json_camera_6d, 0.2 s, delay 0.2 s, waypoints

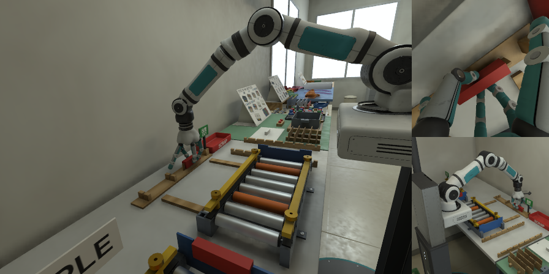R -64 98 934, 13 91 40, 85 10 -51, 20, tips 0 -18 147, 111 -36 130, 10 15 147, -10 15 146, -110 -36 132. Base. Camera 421, -8 -95 -31
{"arm": {"position": [-0.064, 0.098, 0.934], "rotation": [0.503, -0.404, 0.764, 0.855, 0.101, -0.509], "gripper": 0.020, "thumb": [0.000, -0.018, 0.147], "index": [0.111, -0.036, 0.130], "middle": [0.010, 0.015, 0.147], "ring": [-0.010, 0.015, 0.146], "little": [-0.110, -0.036, 0.132]}, "base": [0.000, 0.000, 0.000]}

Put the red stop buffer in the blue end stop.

{"arm": {"position": [-0.065, 0.086, 0.930], "rotation": [0.516, -0.401, 0.757, 0.847, 0.109, -0.520], "gripper": 0.005, "thumb": [0.000, -0.001, 0.137], "index": [0.105, -0.034, 0.135], "middle": [0.002, 0.001, 0.139], "ring": [-0.003, 0.003, 0.139], "little": [-0.104, -0.034, 0.137]}, "base": [0.000, 0.000, 0.000]}
